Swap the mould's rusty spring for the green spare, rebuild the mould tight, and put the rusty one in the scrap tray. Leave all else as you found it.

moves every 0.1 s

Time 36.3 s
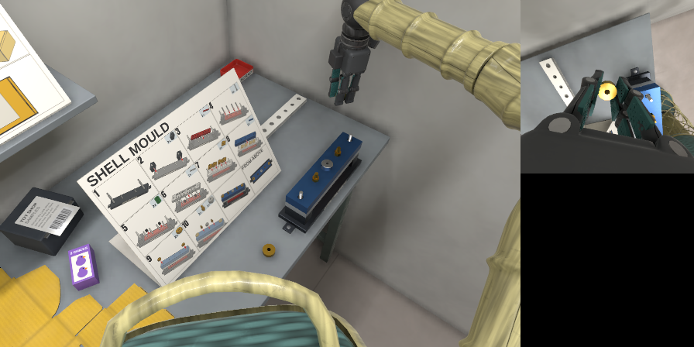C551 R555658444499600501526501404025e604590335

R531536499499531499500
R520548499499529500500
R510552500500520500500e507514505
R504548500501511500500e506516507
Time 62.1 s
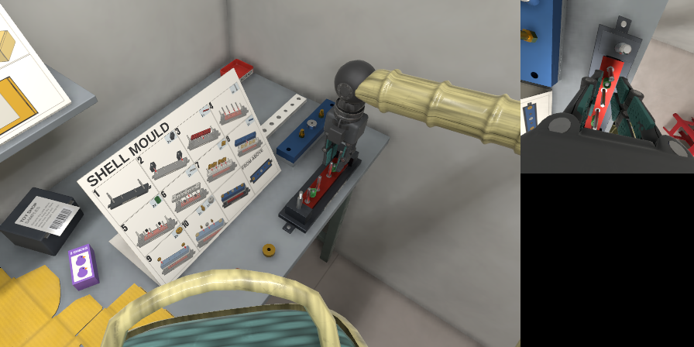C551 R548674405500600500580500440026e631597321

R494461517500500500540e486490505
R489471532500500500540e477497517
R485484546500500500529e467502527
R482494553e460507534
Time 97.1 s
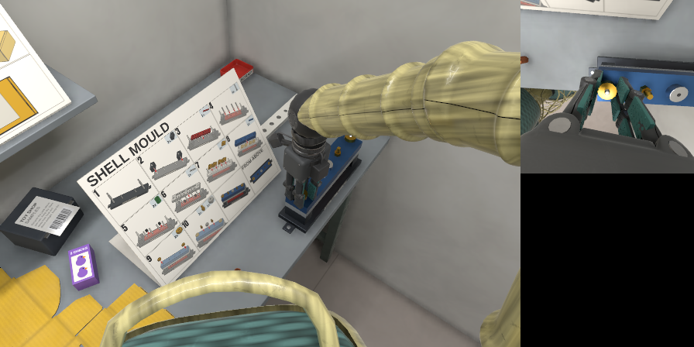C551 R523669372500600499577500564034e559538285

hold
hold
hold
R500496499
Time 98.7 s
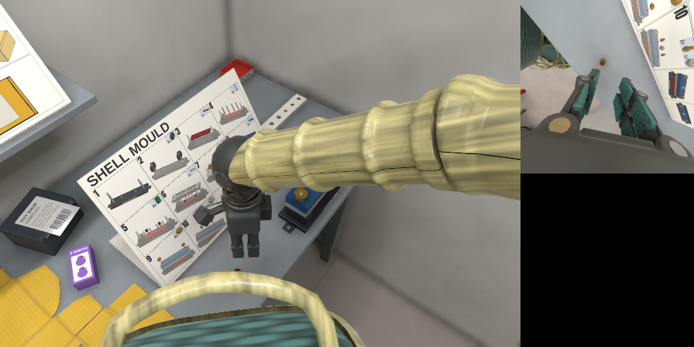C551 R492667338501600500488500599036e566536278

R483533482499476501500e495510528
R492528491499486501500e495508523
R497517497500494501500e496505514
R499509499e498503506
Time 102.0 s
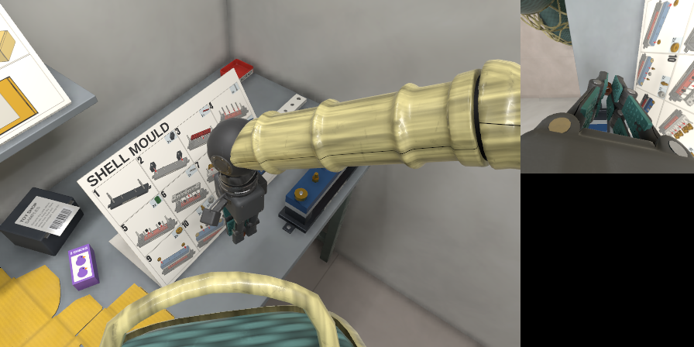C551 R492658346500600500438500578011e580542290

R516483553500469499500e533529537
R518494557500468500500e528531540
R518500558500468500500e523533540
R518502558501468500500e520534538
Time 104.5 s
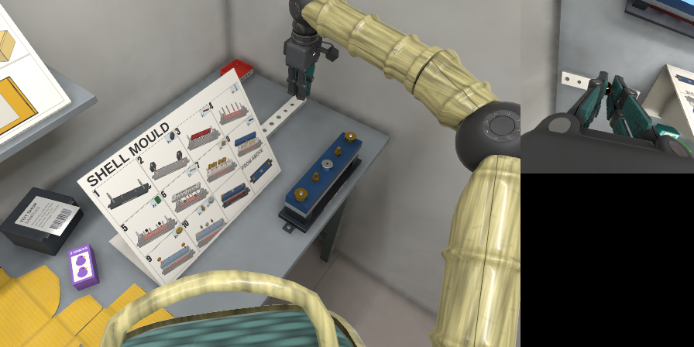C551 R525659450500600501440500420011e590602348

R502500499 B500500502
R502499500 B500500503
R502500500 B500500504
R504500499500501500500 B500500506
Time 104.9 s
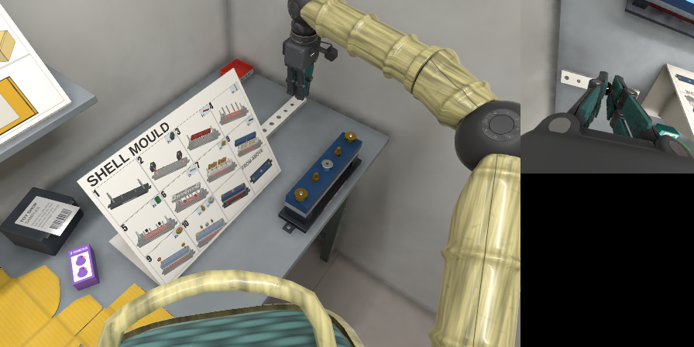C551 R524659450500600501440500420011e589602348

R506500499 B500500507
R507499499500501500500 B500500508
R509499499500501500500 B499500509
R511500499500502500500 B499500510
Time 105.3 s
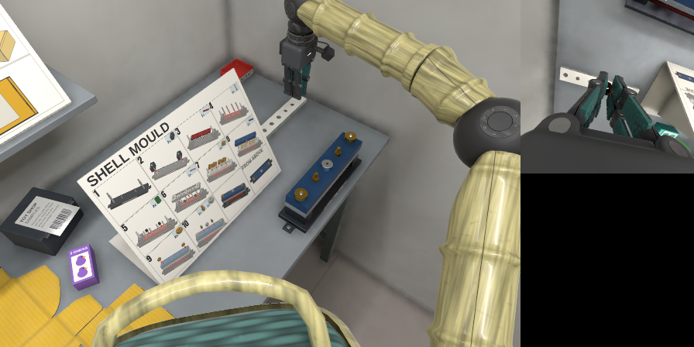C551 R522659450500600501441500420011e589602349

R514500498500502500500 B500500511
R516500498500502500500e513501497 B500500512
R517500498500502500500 B500500513
R518499498500502500500 B500500515
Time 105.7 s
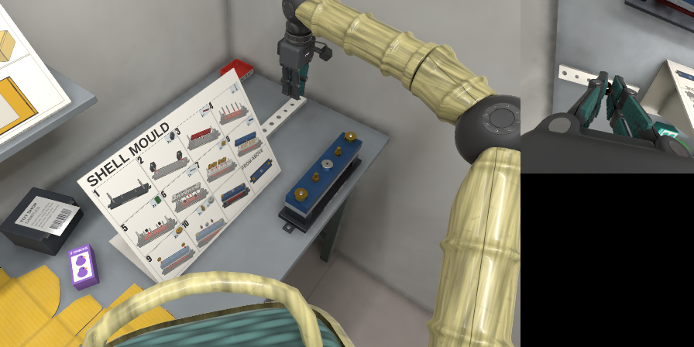C551 R521659450500600501441500419011e590602351

R519499498500503500500 B499500516
R521500498499503499500 B499500516
R524499497500503499500e517500494 B500500517
R525499498500503500500 B500500518
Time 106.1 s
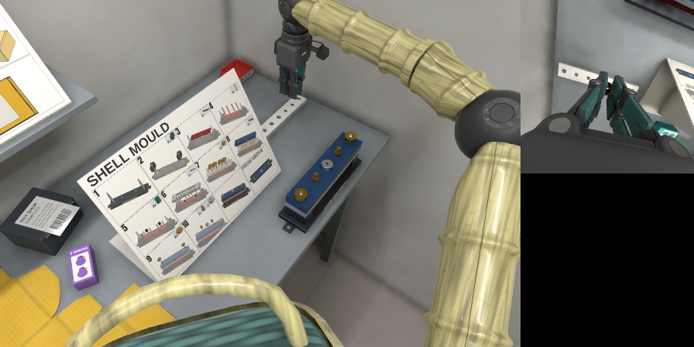C551 R519658451500600501442501419011e590601353

R526500497500503500500 B499500519
R527499497500504500500 B499500519
R528499496500504500500e522501492 B499500520
R530501498499504500500 B500500521
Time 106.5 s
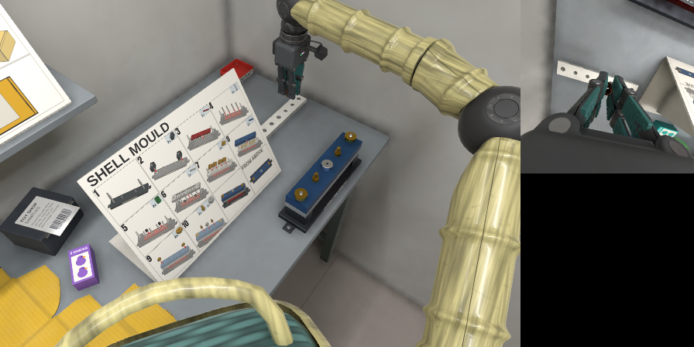C551 R518658450500600501442501419011e592601355

R530501497499504500500 B500500522
R530499497500504500500 B499500522
R533498496500504500500e525500490 B499500522
R534498496500504500500e526501490 B499500523
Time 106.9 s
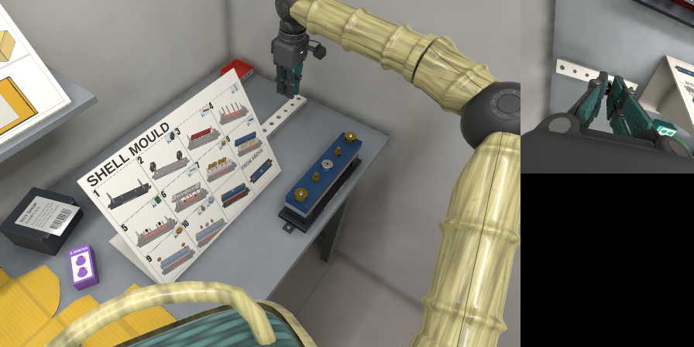C551 R517658450500600501442500418011e594600357

R534501497500504499500e525502490 B499500524
R534500497500505499500 B500500524
R535499496500505500500 B500500524
R537500497499505500500 B499500524
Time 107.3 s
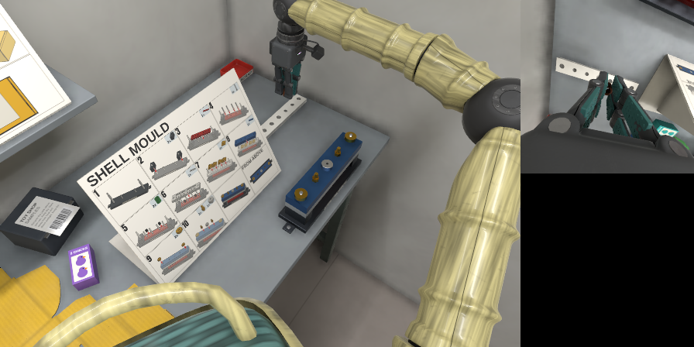C551 R517659451500600501442500418011e595600360

R537499496499505500500e527502488 B499500524
R537499496500505500500e528503488 B499500525
R537500496500505500500e527502488 B499500525
R537500496500504499500e526502488 B500500525
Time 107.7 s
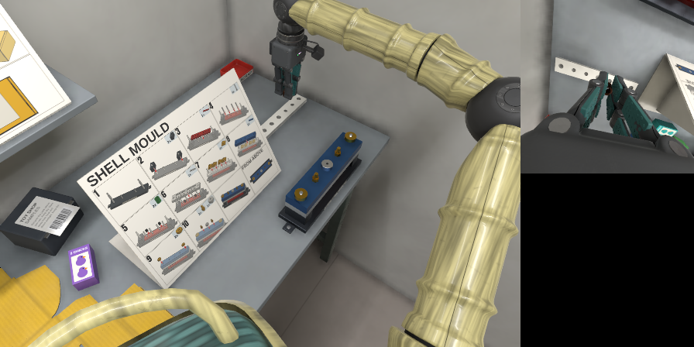C551 R516659451499600501442500418011e598601362

R537498496500504499500e526502488 B500500524
R537500496500505500500e527503487 B499500524
R538500496500505500500e527503487 B499500524
R537499496499505500500e526503487 B499500524
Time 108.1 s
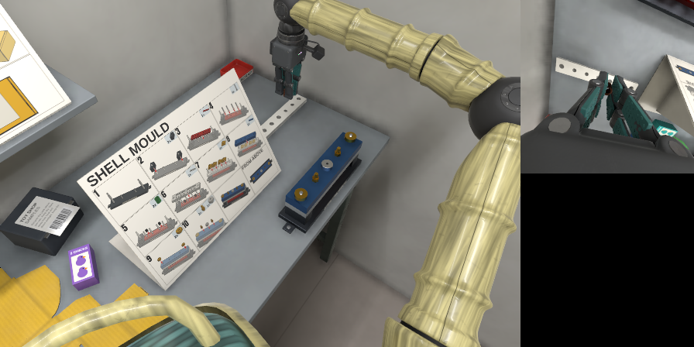C551 R517658451499600501443500418011e600603363

R536499497499505499500e525504488 B499500524
R536500497500505499500 B500500524
R536499496500505500500 B500500523
R536499496500505500500 B499500522
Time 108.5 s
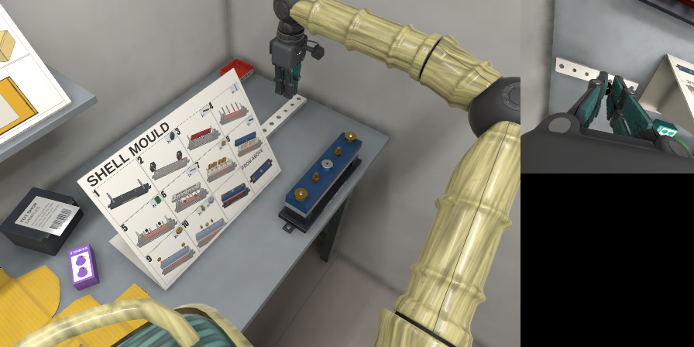C551 R517659451500600500442500418011e602604365

R535499496500504500500e525507488 B499500521
R534499496500504499500e524508489 B499500521
R533500497500504499500 B499500521
R531499497500504500500 B500500520
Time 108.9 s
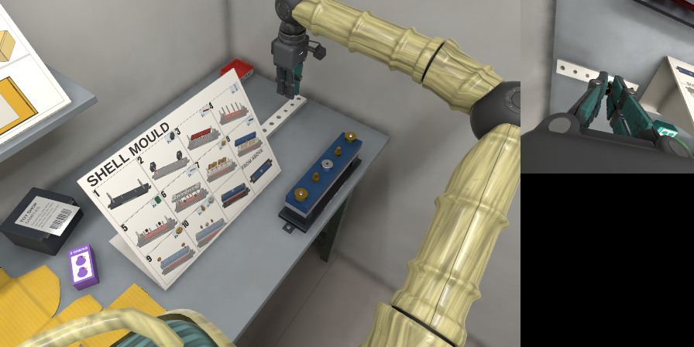C551 R518659451500600501442501418011e604607367

R530499496500504500500 B500500519
R530500496499504499500 B499500518
R530499496499504499500e521510490 B499500517
R528498497500504500500 B500500516
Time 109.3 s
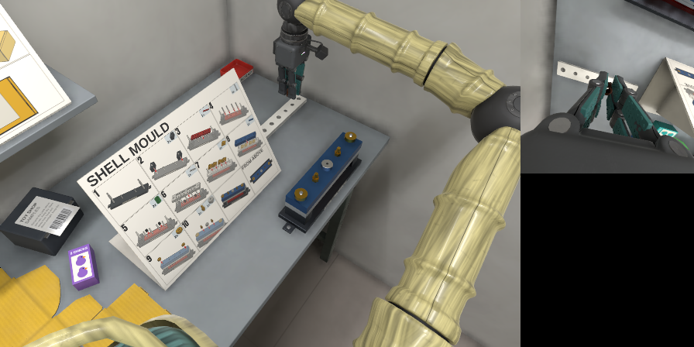C551 R519658450500600500442500419011e606610368

R526500498500504500500 B500500515
R524500497500503500500 B500500515
R523499496500503500500 B500500514
R521499497500503499500 B499500512
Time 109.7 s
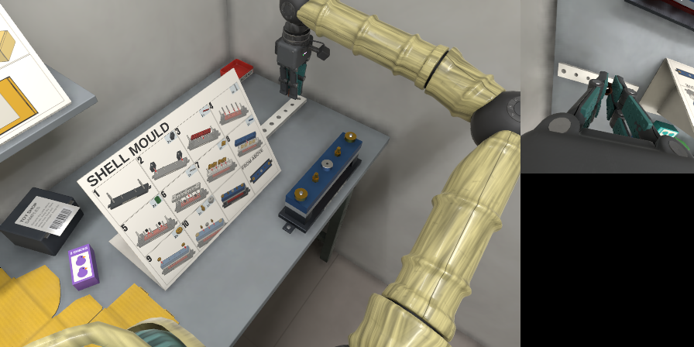C551 R520659450500600501441500419011e608614369

R521500498500503499500 B499500511
R519499497 B500500511
R517499498500502500500 B500500510
R515499498500502500500 B500500508
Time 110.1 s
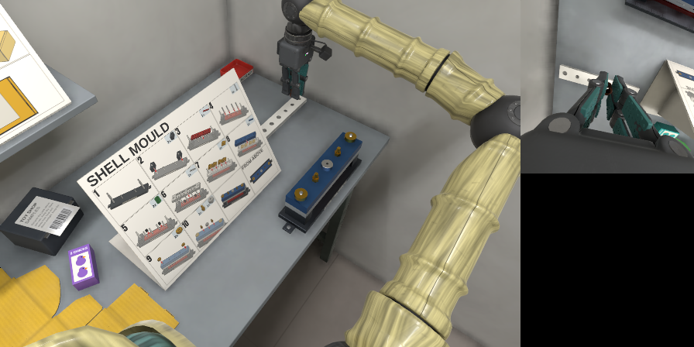C551 R521659451500600501441500419011e609616369

R515499497500502500500 B500500506
R512500498500502500500 B500500505
R510500499 B500500505
R508499499500501499500 B500500504
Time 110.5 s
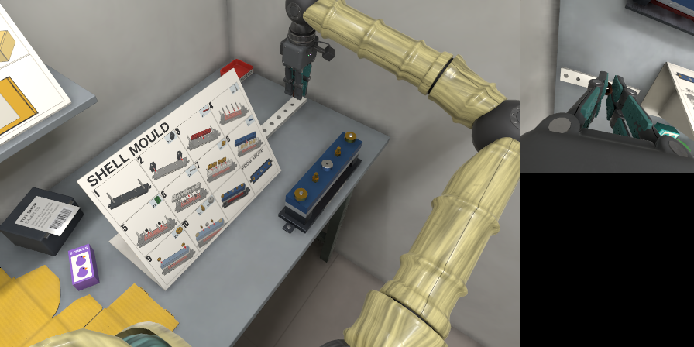C551 R523659450500600501440500420011e610619369

R506499498
R506499498500501500500e504506499
R505499499
R504500499
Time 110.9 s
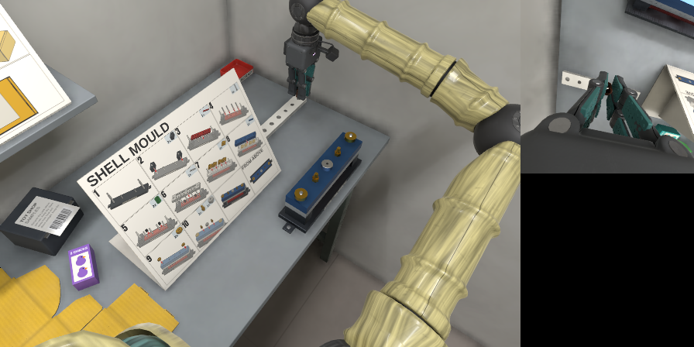C551 R525659450500600501440500420011e612620368

hold
R499499499
hold
hold
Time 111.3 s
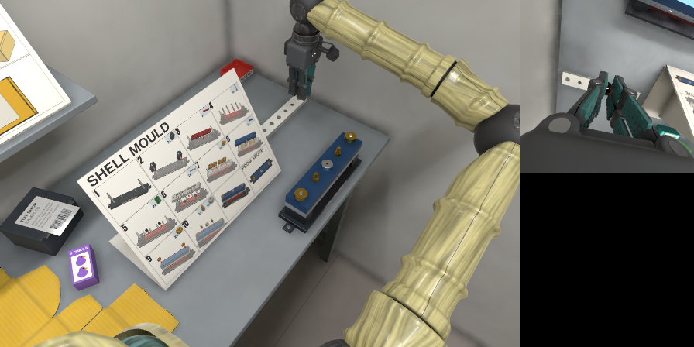C551 R526659450500600501440500420011e612621368

hold
hold
R495500505
R489502512
R480504523501500501500
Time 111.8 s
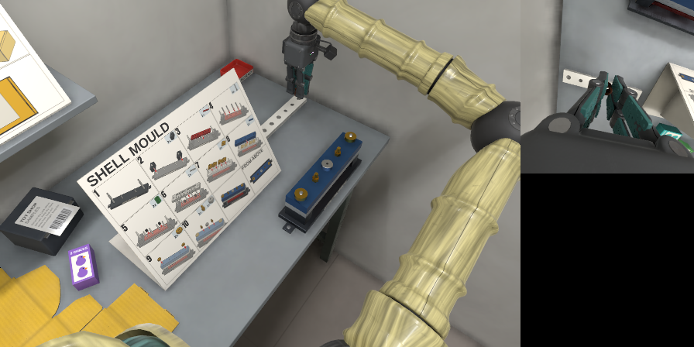C551 R524659452500600501440500420011e609619370

R473506533502500502500
R467508540503500504500e464492521
R464509544504500504500e461497522
R464510545504500504500
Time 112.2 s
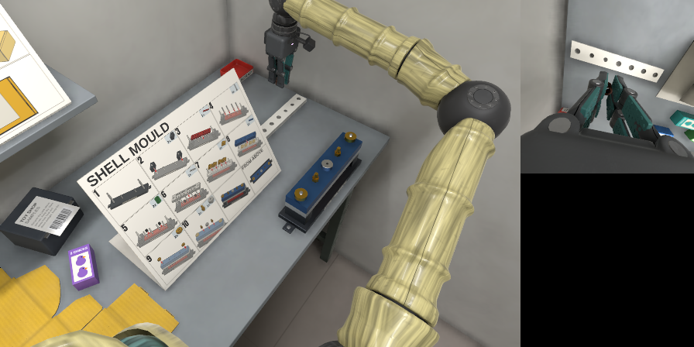C551 R510662470495600503440500420011e593615379

R463510544504500505500
R463510544505500505500
R464512544505500505500e455508520
R464514544505500505500e454513520
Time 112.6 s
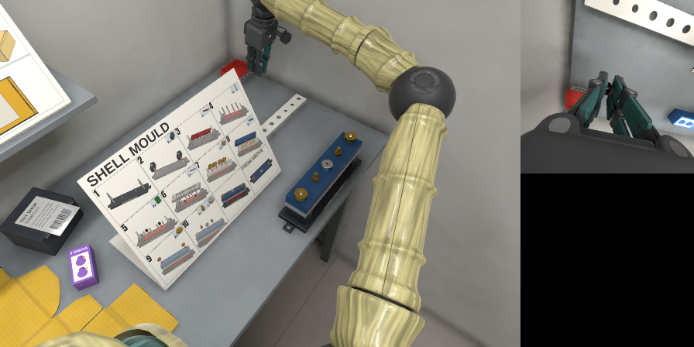C551 R496667487490599507440500420011e572615388

R465516543505500504500e452515518
R470515537504500503500
R476514529503500502500
R484510519
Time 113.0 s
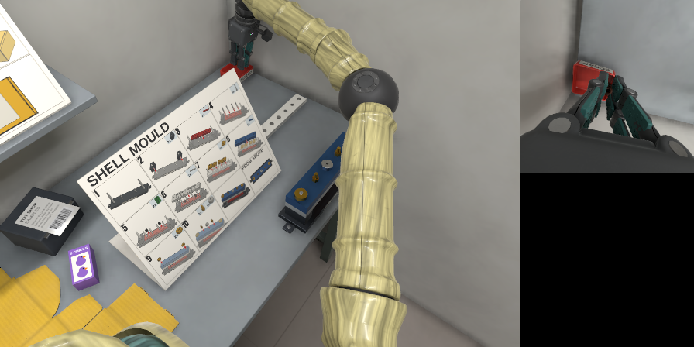C551 R482674504484598511440500420011e551622395

R491506510502501501500
R496502504
R499500502
R499500501501500500500
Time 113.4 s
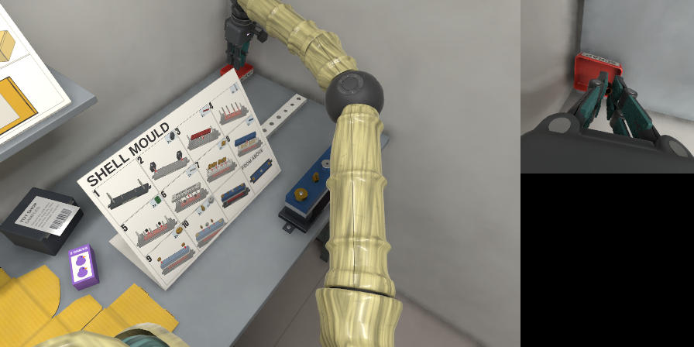C551 R479676509483598513439500420011e546624396

R499500500
hold
hold
R501503505
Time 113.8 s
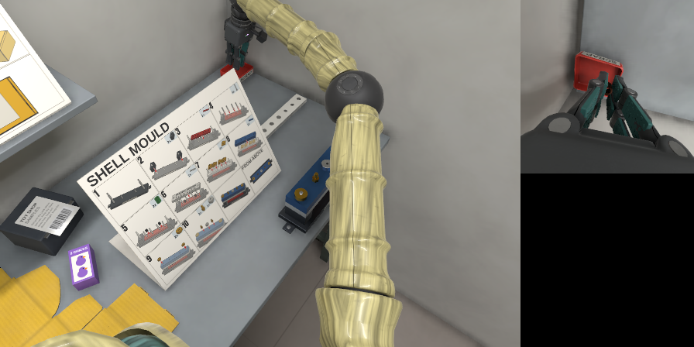C551 R478676509483598513440501420011e546624396

R501508509
R500514511
R499517510
R498518506
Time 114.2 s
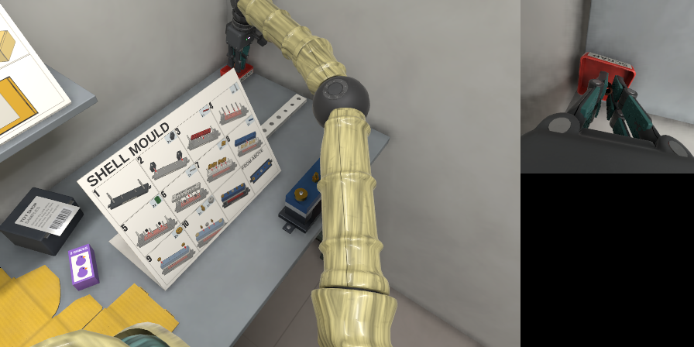C551 R479683514483598513440500420011e541628398

R498516503
R498512501
R498509500
R498504500
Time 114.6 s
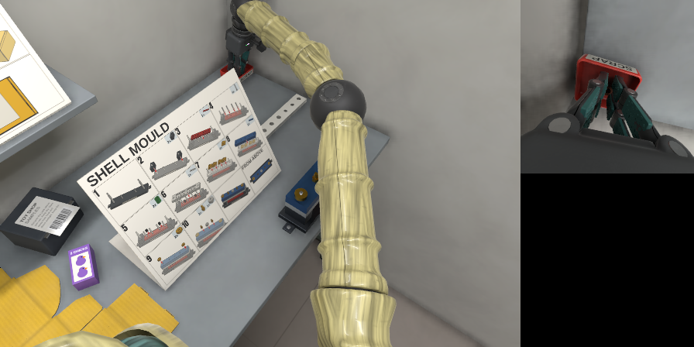C551 R478688515483598514439501420011e540631398

hold
hold
R499503500500500500515
hold
hold
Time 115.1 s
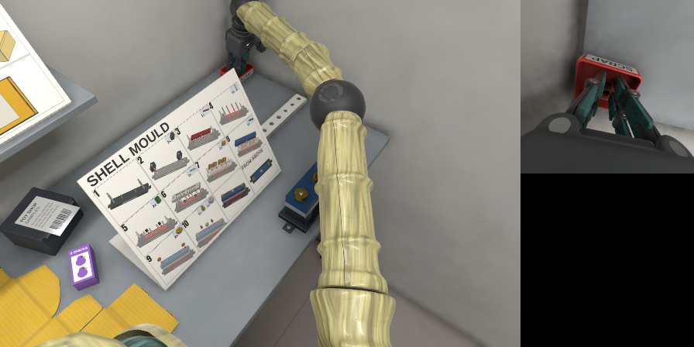C551 R478688515483598513439501420024e539631398

hold
R500496499
R501489498e503499501
R502481497500500500500
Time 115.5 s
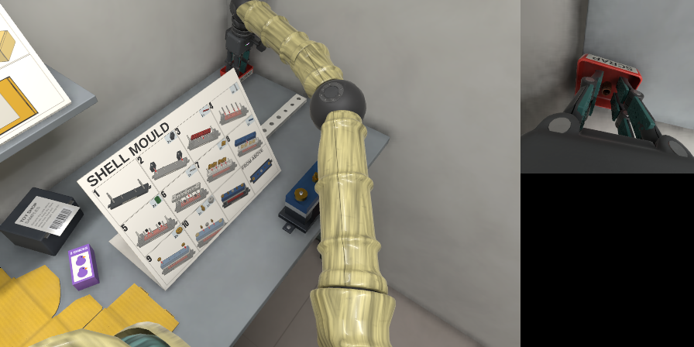C551 R478687515483598513439501420026e540631398

R504475496499500499500
R504472494498500498500
R503471489498500497500
R506469480498500497500
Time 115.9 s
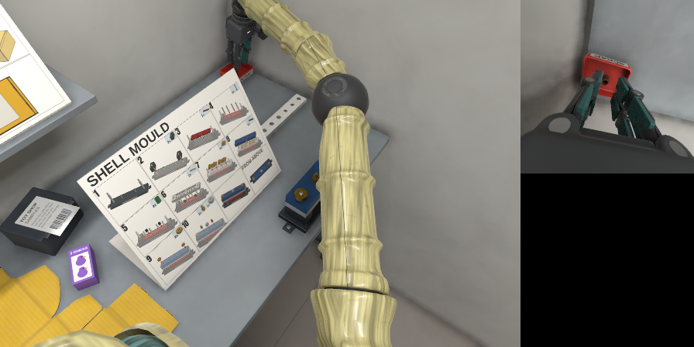C551 R480675512486598511439500420026e540625397

R514466469497500496500
R522466460496500495540e542474487
R526471456496499495540e548478485
R529476454495499495540e548481483
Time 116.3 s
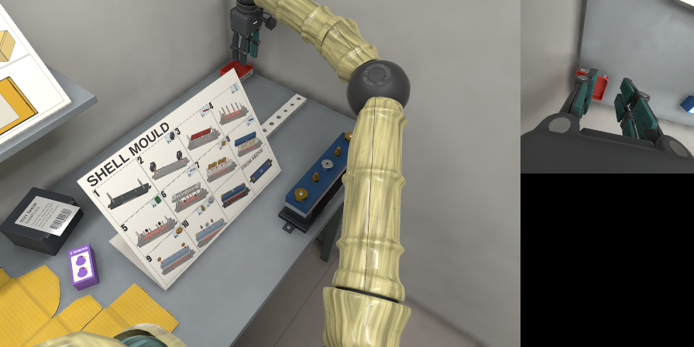C551 R488662496492599508440501420052e558614391

R530478453495500495540e545484482
R527479456496500495540e540488483
R524482462496500496530e533492485
R518487471e526495488
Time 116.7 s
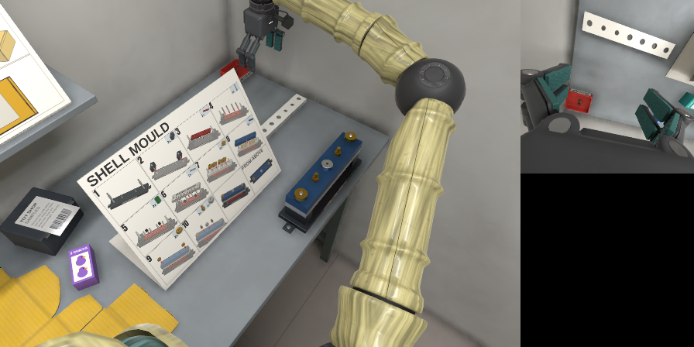C551 R500653477499600503440502420112e577608383

R511492481e516498493
R506496490498500499500e507500497
R502498496
hold
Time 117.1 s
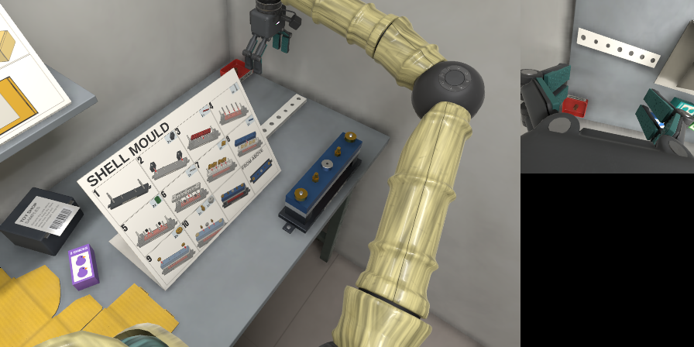C551 R504651472500600501440501420112e582607381

hold
hold
hold
hold
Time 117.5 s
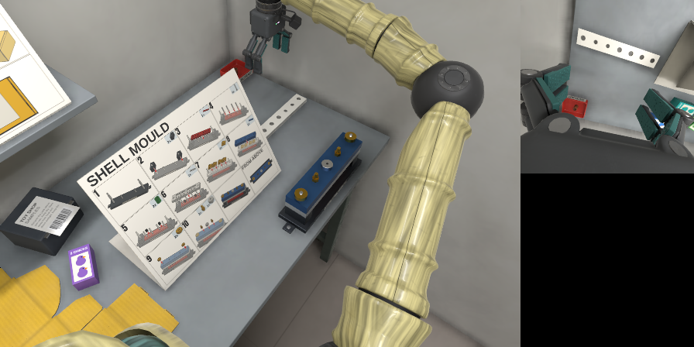C551 R504651472500600501440501420112e582607381

hold
hold
hold
hold
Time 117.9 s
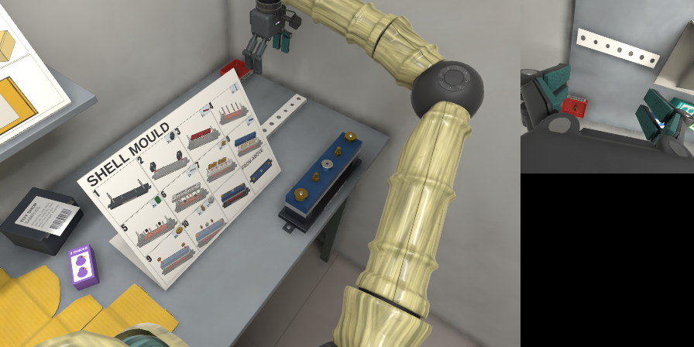C551 R504651472500600501440501420112e582607381

done
